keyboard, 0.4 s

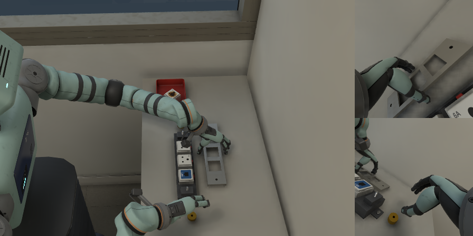R 49 919 507, 36 84 41, 89 -44 14, 46, tips 13 10 105, 17 68 105, 4 69 105. L 123 995 753, 0 100 0, -100 0 -5, 75, tips 13 5 105, 18 -84 105, 3 -83 106. Base. Camera 1011, 0 74 67, 100 -1 0

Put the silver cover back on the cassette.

R> x7 thumb 0 7 0 index 0 -8 0 middle 0 -8 0 L> f2 x1 index 0 1 0 middle 0 1 0
